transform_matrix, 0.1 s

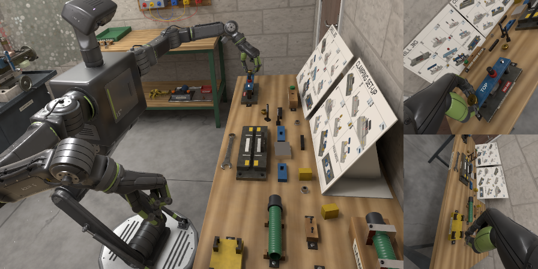R 452 -449 202, 35 -20 -91, 40 91 -4, 0, tips 14 37 123, 19 48 125, 6 44 68, -10 41 60, -22 40 55. L 421 602 98, -1 -1 -100, -97 25 1, 22, tips 17 -29 123, 23 -65 125, 6 -66 125, -9 -40 59, -21 -40 54. Base. Camera 748 -837 703, -34 77 -54, 94 33 -12
right matrix: -0.843 0.404 0.354 0.452 0.355 0.914 -0.197 -0.449 -0.403 -0.040 -0.914 0.202; gripper: 0.000; thumb: 0.014 0.037 0.123; index: 0.019 0.048 0.125; middle: 0.006 0.044 0.068; ring: -0.010 0.041 0.060; little: -0.022 0.040 0.055
left matrix: -0.246 -0.969 -0.013 0.421 -0.969 0.247 -0.007 0.602 0.010 0.011 -1.000 0.098; gripper: 0.022; thumb: 0.017 -0.029 0.123; index: 0.023 -0.065 0.125; middle: 0.006 -0.066 0.125; ring: -0.009 -0.040 0.059; little: -0.021 -0.040 0.054
base: 0.000 0.000 0.000

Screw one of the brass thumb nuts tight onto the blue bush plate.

right matrix: -0.844 0.404 0.353 0.452 0.355 0.914 -0.197 -0.449 -0.402 -0.041 -0.915 0.202; thumb: 0.015 0.040 0.122; index: 0.018 0.050 0.125; ring: -0.010 0.042 0.061; little: -0.021 0.040 0.055
left matrix: -0.540 -0.842 -0.010 0.422 -0.842 0.540 -0.009 0.602 0.013 0.003 -1.000 0.099; gripper: 0.023; thumb: 0.017 -0.028 0.123; index: 0.023 -0.066 0.125; middle: 0.006 -0.067 0.125; ring: -0.009 -0.041 0.060; little: -0.021 -0.039 0.054
